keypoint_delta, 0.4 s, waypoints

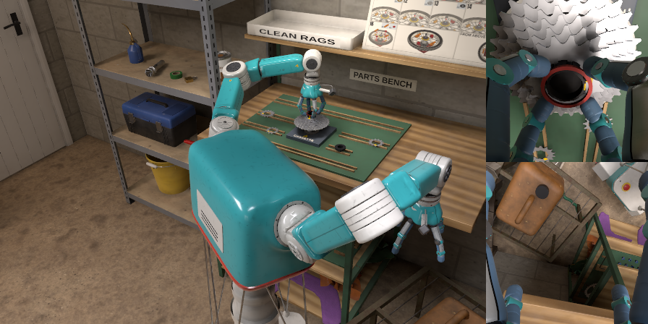R 377 821 850, 0 100 0, -44 0 90, 126, tips 0 -73 123, 72 0 123, 0 72 123, -72 0 123. L 206 851 1618, -1 100 0, 15 0 -99, 39, tips 0 26 123, 26 0 123, 0 -26 123, -26 0 123. Base. Camera 1824, -4 55 83, 100 7 0

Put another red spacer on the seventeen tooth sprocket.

R500500501500501499500501499i500500500r500500500 L500506499498500516502500488t500499499i498500500m500503499r502500499 B501500500
